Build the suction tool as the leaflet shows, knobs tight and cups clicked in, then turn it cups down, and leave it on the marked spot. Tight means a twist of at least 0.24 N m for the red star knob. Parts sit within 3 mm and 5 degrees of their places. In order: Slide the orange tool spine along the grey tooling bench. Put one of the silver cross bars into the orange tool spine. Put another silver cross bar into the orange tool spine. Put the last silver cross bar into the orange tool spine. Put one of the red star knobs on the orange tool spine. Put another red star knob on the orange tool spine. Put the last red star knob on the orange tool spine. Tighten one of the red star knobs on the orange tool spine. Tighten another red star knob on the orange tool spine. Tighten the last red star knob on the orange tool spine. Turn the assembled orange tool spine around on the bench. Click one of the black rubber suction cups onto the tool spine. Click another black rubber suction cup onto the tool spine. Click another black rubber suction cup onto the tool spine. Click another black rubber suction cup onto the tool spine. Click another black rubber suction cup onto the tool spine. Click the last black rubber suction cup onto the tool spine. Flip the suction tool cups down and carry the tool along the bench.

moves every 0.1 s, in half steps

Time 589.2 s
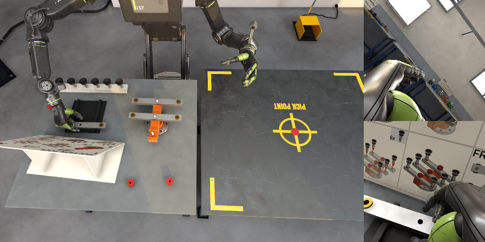C563 R370735362550586498498500400029t515516624i515577625m507543574r490540566l478539559e338657453 L544658379419488443442518579096t515512623i521394624m504394625r487393622l472396602e550710486

hold
Rt500505500i500496500
Rt500504500i500496500
Rt500504500i500496500
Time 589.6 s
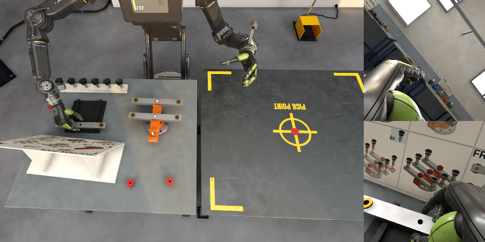C563 R370735362550586498498500400021t515522624i515572625m507543574r490540566l478539559e338657453 L544658379419488443442518579096t515512623i521394624m504394625r487393622l472396602e550710486

Ri500496500
Rt500504500i500496500
Rt500504500i500501500
Ri500501500
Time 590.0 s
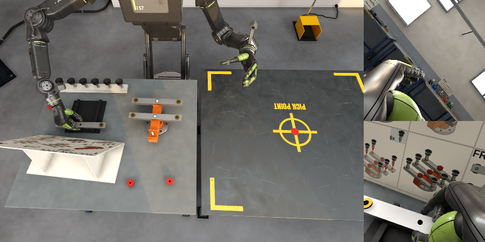C563 R370735362550586498498500400016t516526624i515571625m507543574r490540566l478539559e338657453 L544658379419488443442518579096t515512623i521394624m504394625r487393622l472396602e550710486

Rt499504500
Rt500504499i501495499m500500499
Rt501511497i502487497m500500497r500500497l501500498
Rt501517495i502481495
Rt501518494i502481495m500500497r500500497l501500497
Rt501519494i502481495m500500497r500500497
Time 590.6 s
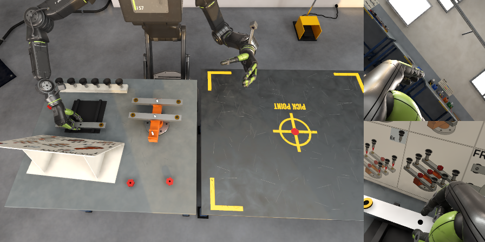C563 R370735362550586498497500400012t515529624i515568625m507543571r490540563l479539557e338657453 L544658379419488443442518579096t515512623i521394624m504394625r487393622l472396602e550710486

Rm500500497r500500497l500500498
Rm500500497r500500497l500500498
Rt502518494m500500497r500500497l500501498
hold
R499494501m500500497r500501497l500501498
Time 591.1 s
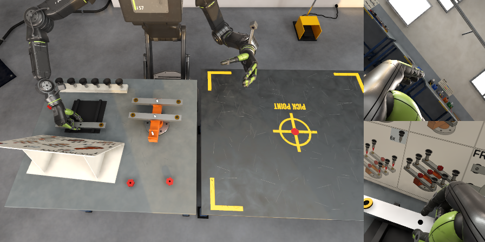C563 R370734362550586498498499400012t515529624i515568625m507544566r490540559l479540554e338657453 L544658379419488443442518579096t515512623i521394624m504394625r487393622l472396602e550710486

R499488501
R501474501
R504456501m500501498r499501499l500501498
R514438500e489456503
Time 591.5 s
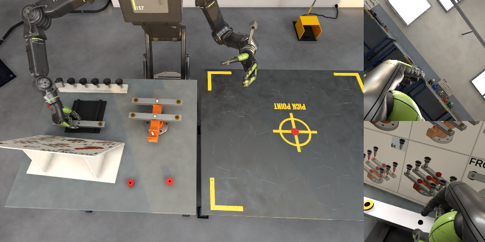C563 R370728362550587498497499400013t515529624i515568625m507544564r490541557l478541552e337654454 L544658379419488443442518579096t515512623i521394624m504394625r487393622l472396602e550710486

R531428497e492448497
R561434490m500501499r500502499e501452482
R585446485e511452469
R598456484t500507499i501493498
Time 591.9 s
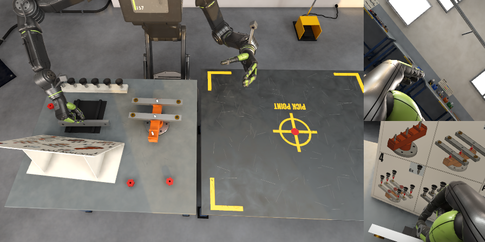C563 R384715359550587498498499400000t517542620i517554622m507545562r490543556l478542551e337643451 L544658379419488443442518579096t515512623i521394624m504394625r487393622l472396602e550710486

R497500503t498491505i498507504m499498512r500497510l501497509
R453518510t499492505i499506504
Rt499496503i499503503
Rt500503501i500497501m500501503
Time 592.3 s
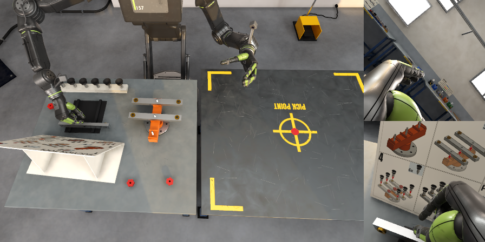C563 R381717360550587498498499400000t515536625i516559626m506543574r490540566l479539560e337644451 L544657379419488443442518579096t515512623i521394624m504394625r487393622l472396602e550710486

Rt500506500i501494500
Rt500502500i501497500
R490504504t500493500i499506500
R473512507t500496500i499503500
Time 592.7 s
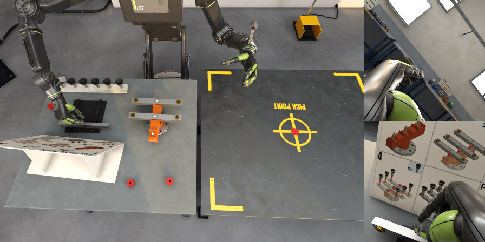C563 R380718360550587498498499400000t515536625i516558626m506544575r490540566l479539560e336644452 L544658379419488443442517579096t515512623i521394624m504394625r487393622l472396602e550710486

R462516510500502500500t500488500i499511500
R462518510t500495500i500506500
R470522507500502500500t500488500i499512500
R483526506t500490500i499510500
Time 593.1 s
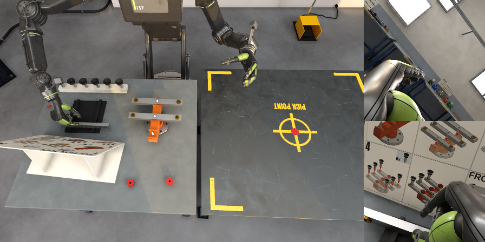C563 R372723361550586498496500400015t515526625i515568626m506544575r490540566l479539560e336648454 L544658379419488443442518579096t515512623i521394624m504394625r487393622l472396602e550710486

R499528504
R510530501
R514530500
R517528500
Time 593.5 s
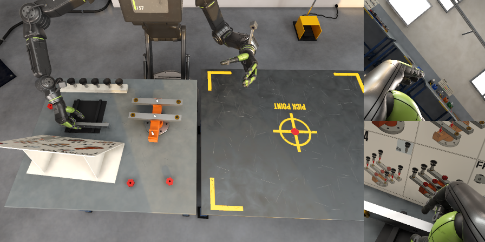C563 R374730361550586498496500400023t515520625i515573626m506544575r490540566l479539560e337652453 L544658379419488443442518579096t515512623i521394624m504394625r487393622l472396602e550710486

R513518501
hold
R501498501
hold
Rt500505500i500495500
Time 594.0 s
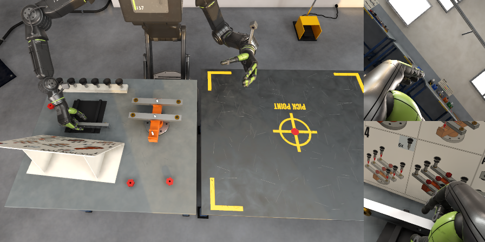C563 R375732362550586498496500400023t515520625i515573626m506544575r490540566l479539560e338654452 L544658379419488443442518579096t515512623i521394624m504394625r487393622l472396602e550710486

Rt500507500i500493500
Rt500507500i500492500
Rt500506500i500492500
Rt500505500i501492500
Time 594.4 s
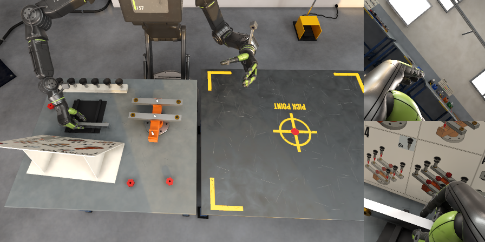C563 R375732361550587498496500400010t515529625i515564626m506544575r490540566l479539560e338654452 L544658379419488443442518579096t515512623i521394624m504394625r487393622l472396602e550710486

Rt500505500i501492500
Rt500505499i501496499
Rt500506500i500498499
Rt500506498i501492497m500500499
Rt501512496i502484495m500500497r500501498l500501498
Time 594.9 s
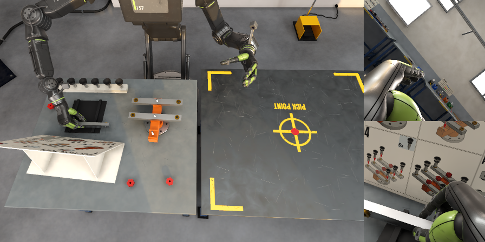C563 R375732362550586498496500400005t515533625i516560626m506544574r490540566l479539560e338654452 L544658379419488443442518579096t515512623i521394624m504394625r487393622l472396602e550710486

Rt502519493i504477492r500500497l501500497
Rt502520493i504478492m500500497r500500497l501500497
Rm500500497r500500497l501500497
Rt502521492m500500497r500500497
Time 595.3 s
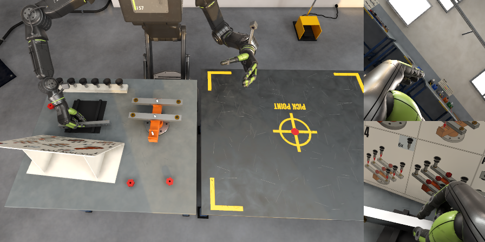C563 R375732361550586498496500400003t515533624i520557626m506544571r490540562l479539556e338654452 L544658379419488443442518579096t515512623i521394624m504394625r487393622l472396602e550710486

Rm500500497r500500497l500500498
R501494501t504520493m500500497r500500497l500500498
R501490501
R501486504504500501500t506519493i500479490m500500497r500501497l500501498
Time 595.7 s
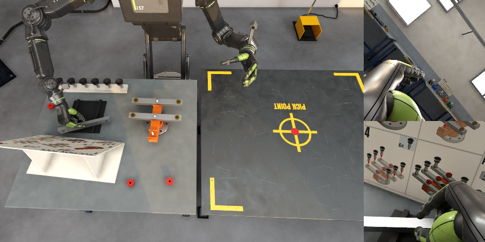C563 R375731362550587498496500400002t513534624i520558626m506544567r490540559l479539554e338653452 L544658379419488443442517579096t515512623i521394624m504394625r487393622l472396602e550710486

R500484508508500500500e499476493
R499484516516500499500t508520493i502479491m500500497l500501498
R497486520524500498500t505521493i504481492m500501498r500501499l500501499
R496490524530500498500
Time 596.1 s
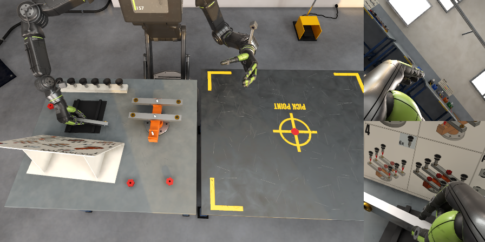C563 R375729365550586508496512401004t519532625i518557626m506544564r490541557l478540552e337648450 L544658379419488443442518579096t515512623i521394624m504394625r487393622l472396602e550710486

R496496527533500498500t500521492m500501499r500501499l500501499
R497498528535500498500i500480491r499501499
R496498530537500500500t505520493i499479491
R499498530537500500500
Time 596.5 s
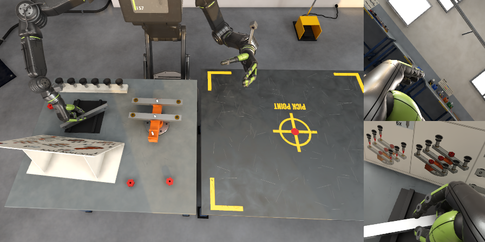C563 R374729371551581530496537407000t512535623i527556626m506545563r490542556l478541551e339646447 L544658379419488443442518579096t515512623i521394624m504394625r487393622l472396602e550710486

R497500531537500500500t509519494i493478490r500501500
R496504530535500498500t514517494i499478490e520498472
R497506528534500497500i502479491e522502469
R500506525530498498500
